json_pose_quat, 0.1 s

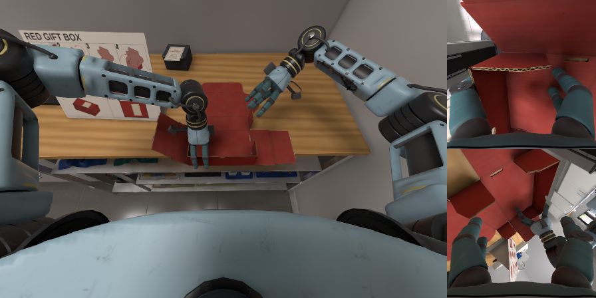R 467 -103 984, -40 67 -62, -80 8 60, 112, tips 19 -69 130, 19 69 130, -19 68 130, -19 -69 130. L 350 74 869, -22 0 -98, 98 0 -22, 96, tips 19 56 131, 19 -56 131, -19 -56 131, -19 56 131. Base. Head 0 63. Camera 109 -2 1358, 46 0 -89, -1 -100 0
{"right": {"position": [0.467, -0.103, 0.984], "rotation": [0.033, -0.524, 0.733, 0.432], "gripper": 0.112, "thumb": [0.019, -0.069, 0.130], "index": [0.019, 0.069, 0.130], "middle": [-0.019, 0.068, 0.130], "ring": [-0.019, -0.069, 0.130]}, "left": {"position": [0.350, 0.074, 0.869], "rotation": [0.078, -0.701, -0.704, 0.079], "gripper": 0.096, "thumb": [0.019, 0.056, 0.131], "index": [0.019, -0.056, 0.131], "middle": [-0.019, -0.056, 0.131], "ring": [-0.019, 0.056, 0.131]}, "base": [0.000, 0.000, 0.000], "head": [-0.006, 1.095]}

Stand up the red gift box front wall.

{"right": {"position": [0.499, -0.120, 0.962], "rotation": [0.065, -0.442, 0.735, 0.511], "thumb": [0.019, -0.068, 0.130], "index": [0.019, 0.068, 0.130], "middle": [-0.019, 0.069, 0.129]}, "left": {"position": [0.356, 0.076, 0.857], "rotation": [0.075, -0.702, -0.704, 0.075], "gripper": 0.082, "index": [0.019, -0.042, 0.134], "middle": [-0.019, -0.042, 0.135]}, "head": [-0.005, 1.093]}
